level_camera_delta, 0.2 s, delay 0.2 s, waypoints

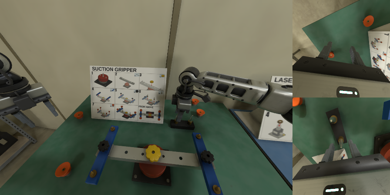R 159 369 334, 0 100 -1, -18 -1 -98, 44. L -382 281 240, 0 100 0, 65 0 76, 57. Base. Head 5 38. Camera 453, 0 61 79, 100 0 0

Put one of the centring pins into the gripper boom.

R500537500500500500500 L500500500 B500500500
